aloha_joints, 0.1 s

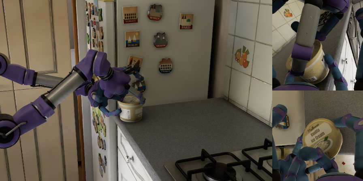R joints 39 9 85 51 -98 -166, 824 -270 1061, 67 21 -71, -68 -22 -70, 55, tips 0 -101 179, 65 0 179, 0 -26 113, -65 1 179. L joints 62 -20 12 108 -68 20, 780 -261 1048, 23 -97 -1, -92 -22 31, 195, tips 0 116 177, 139 0 161, 1 -108 178, -40 -1 179. Camera 161 -1419 1545, 49 81 -32, 86 -52 0
[1.080, -0.344, 0.211, 1.886, -1.185, 0.344, 1.00, 0.000, 0.116, 0.177, 0.139, 0.000, 0.161, 0.001, -0.108, 0.178, -0.040, -0.001, 0.179, 0.686, 0.158, 1.484, 0.898, -1.709, -2.890, 0.28, 0.000, -0.101, 0.179, 0.065, 0.000, 0.179, 0.000, -0.026, 0.113, -0.065, 0.001, 0.179]

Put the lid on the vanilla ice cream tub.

[1.077, -0.344, 0.218, 1.884, -1.186, 0.344, 0.97, 0.000, 0.115, 0.177, 0.139, 0.000, 0.162, 0.002, -0.102, 0.179, -0.039, -0.004, 0.179, 0.681, 0.158, 1.485, 0.893, -1.698, -2.896, 0.28, 0.000, -0.100, 0.179, 0.061, 0.000, 0.179, 0.000, -0.026, 0.114, -0.061, 0.001, 0.179]
